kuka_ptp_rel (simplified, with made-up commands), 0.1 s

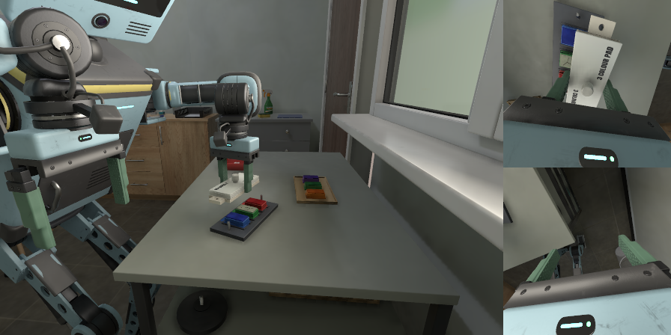R joints 135 66 -87 131 103 -97 66, 390 -276 154, 0 0 -100, 0 -100 0, 110. L joints 126 22 -92 102 92 -88 -22, 484 48 79, 0 -1 -100, -98 21 0, 59. Torso joints 309. Base. Camera 697 -515 320, -28 91 -31, 96 29 -2

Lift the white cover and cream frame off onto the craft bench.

R: PTP_REL {A1 -0.13, A2 0.04, A3 -0.09, A4 0.04, A5 -0.14, A6 0.11, A7 -0.03}
L: PTP_REL {A1 -0.18, A2 2.24, A3 -0.12, A4 4.78, A5 -0.37, A6 0.18, A7 2.54}
L: GRIP(45.0)
SET_torso({t1 1.0})
